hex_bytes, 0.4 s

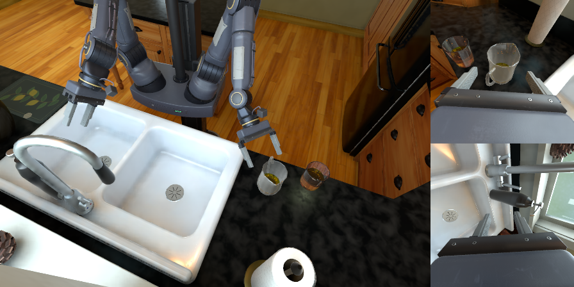R -424 533 469, -44 67 -60, -30 -74 -61, 53. L 186 659 425, 38 53 -76, -89 -1 -45, 110. Camera 779, 2 81 59, 100 -2 0

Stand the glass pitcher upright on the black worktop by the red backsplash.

8008008008008008008457F3807615800800800000
